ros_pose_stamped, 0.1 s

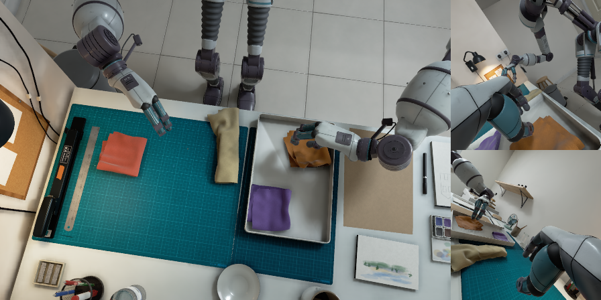R 542 -151 143, 36 35 -87, 62 61 50, 50, tips 21 23 153, 30 93 155, 6 93 155. L 518 282 79, -8 -45 -89, 15 88 -46, 28, tips 21 -34 153, 30 -82 154, 6 -83 155. Base. Camera 871 78 1038, -29 -3 -96, -14 99 1
right_pose: {position: {x: 0.5418, y: -0.1514, z: 0.1431}, orientation: {x: 0.373, y: 0.891, z: 0.239, w: 0.100}}
right_gripper: {position: 0.0502}
right_thumb: {thumb_x: 0.0209, thumb_y: 0.0227, thumb_z: 0.1533}
right_index: {index_x: 0.0301, index_y: 0.0932, index_z: 0.1549}
right_middle: {middle_x: 0.0056, middle_y: 0.0933, middle_z: 0.1548}
left_pose: {position: {x: 0.5181, y: 0.2819, z: 0.0792}, orientation: {x: -0.081, y: -0.968, z: 0.235, w: 0.021}}
left_gripper: {position: 0.0285}
left_thumb: {thumb_x: 0.0211, thumb_y: -0.0336, thumb_z: 0.1534}
left_index: {index_x: 0.0300, index_y: -0.0825, index_z: 0.1545}
left_middle: {middle_x: 0.0055, middle_y: -0.0825, middle_z: 0.1547}
base: {forward: 0.0000, left: 0.0000, turn_left: 0.000}

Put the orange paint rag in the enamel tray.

right_pose: {position: {x: 0.5422, y: -0.1514, z: 0.1426}, orientation: {x: 0.374, y: 0.891, z: 0.239, w: 0.100}}
right_gripper: {position: 0.0503}
right_thumb: {thumb_x: 0.0211, thumb_y: 0.0222, thumb_z: 0.1533}
right_index: {index_x: 0.0302, index_y: 0.0932, index_z: 0.1548}
right_middle: {middle_x: 0.0057, middle_y: 0.0933, middle_z: 0.1549}
left_pose: {position: {x: 0.5199, y: 0.2786, z: 0.0655}, orientation: {x: -0.068, y: -0.970, z: 0.231, w: 0.017}}
left_gripper: {position: 0.0185}
left_thumb: {thumb_x: 0.0218, thumb_y: -0.0390, thumb_z: 0.1524}
left_index: {index_x: 0.0300, index_y: -0.0798, index_z: 0.1540}
left_middle: {middle_x: 0.0055, middle_y: -0.0796, middle_z: 0.1542}
base: {forward: 0.0001, left: 0.0000, turn_left: 0.000}
